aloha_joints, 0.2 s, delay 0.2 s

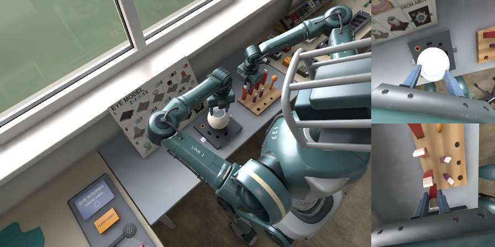R joints 114 45 -126 111 -80 67 148, 427 -213 101, -1 0 -100, -100 0 1, 21. L joints 104 17 -101 103 -79 81 56, 395 7 154, 1 0 -100, -48 -88 -1, 56. Torso joints 345. Base. Camera 15 417 970, 45 -27 -85, -63 -77 -9
[1.808, 0.294, -1.759, 1.803, -1.382, 1.409, 0.977, 0.51, 1.991, 0.792, -2.207, 1.932, -1.388, 1.170, 2.579, 0.19, 0.345, 0.000, 0.000, 0.000]

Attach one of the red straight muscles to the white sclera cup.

[1.812, 0.295, -1.753, 1.801, -1.371, 1.417, 0.972, 0.42, 1.992, 0.792, -2.206, 1.932, -1.388, 1.171, 2.579, 0.09, 0.345, 0.000, 0.000, 0.000]
